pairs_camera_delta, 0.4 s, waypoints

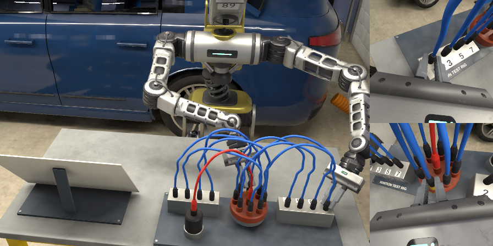R 209 199 1209, 24 94 -22, -95 19 -25, 15. L 450 254 1162, -53 85 -3, -69 -41 60, 15. Base. Camera 970, 0 -82 -57

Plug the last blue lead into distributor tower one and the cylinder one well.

R: rotation rx=-0.6 ry=+0.1 rz=-0.3 grip=+15 | L: position x=+0 y=+0 z=+0 grip=+15 | base forward=+0 left=+0 turn_left=+0.0
